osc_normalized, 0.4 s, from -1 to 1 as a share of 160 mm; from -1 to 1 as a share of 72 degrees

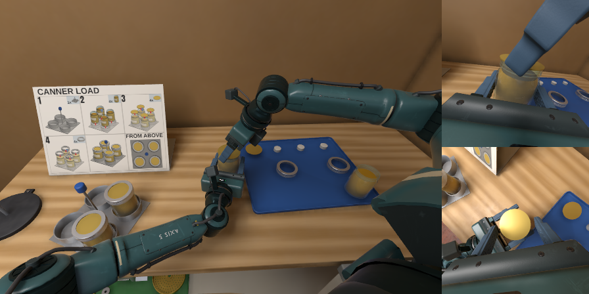R 476 -265 170, 36 22 -91, 50 -86 -1, 77. L 493 -271 112, 76 -65 0, -65 -76 0, 67. Base. Head -27 40. Camera 105 -39 545, 68 -35 -65, -46 -89 0

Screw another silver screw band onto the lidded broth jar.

[-0.238, -0.397, 0.000, -0.025, 0.042, -0.132, -0.56, 0.000, 0.000, 0.000, 0.000, 0.000, 0.000, -0.04, 0.000, 0.000, 0.000, 0.000, 0.000]
